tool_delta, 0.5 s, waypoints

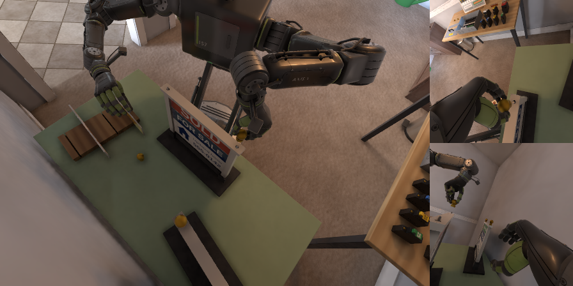R -228 635 420, 56 58 -59, 12 -76 -63, 51, tips 15 14 124, 21 80 126, 4 79 125, -13 80 122, -27 82 110. L 131 545 296, -34 94 -2, -94 -34 -3, 22, tips 15 -26 124, 23 -64 126, 6 -63 126, -10 -43 56, -22 -42 51. Base. Camera 961, 9 90 43, 100 -10 0

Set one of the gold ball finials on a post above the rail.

R500500500t500499500i500500500r500500500l500500500 L494495512500500498486t500493499i500504499m500505498r500500500l501500501 B500500500
